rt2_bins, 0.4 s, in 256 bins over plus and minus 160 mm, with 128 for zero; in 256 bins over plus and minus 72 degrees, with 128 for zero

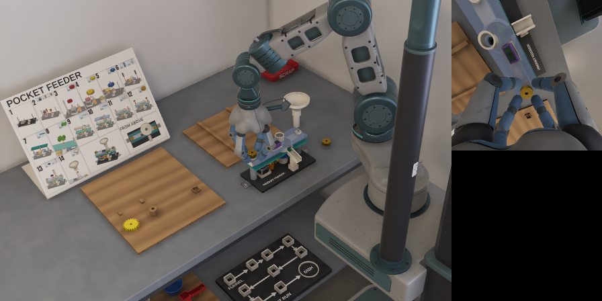R 438 143 106, 0 0 -100, -31 95 0, 34, tips 0 -27 157, 26 0 157, 0 26 157, -26 0 157. Base. Camera -590 934 1148, 65 -44 -62, -61 -79 -8

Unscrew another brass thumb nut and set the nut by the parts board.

0 128 128 128 128 128 44 202 128 128 128 128 128 128 128 128 128 128 128 128 128 128 128
